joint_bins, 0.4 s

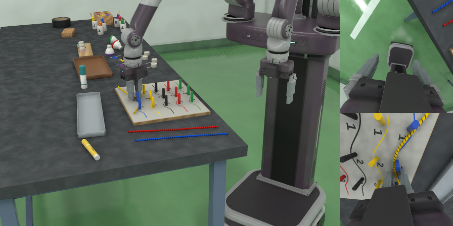R joints 27 50 32 65 0 32 -101, 473 -401 826, 1 -1 -100, 96 -28 1, 23. L joints -12 25 29 110 0 17 12, 380 122 907, 0 0 -100, 0 -100 0, 94. Torso joints 747. Camera 1674 654 1470, -73 -54 -41, -59 81 -2

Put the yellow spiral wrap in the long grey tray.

128 129 128 127 128 128 128 0 128 128 128 128 128 128 128 255 128
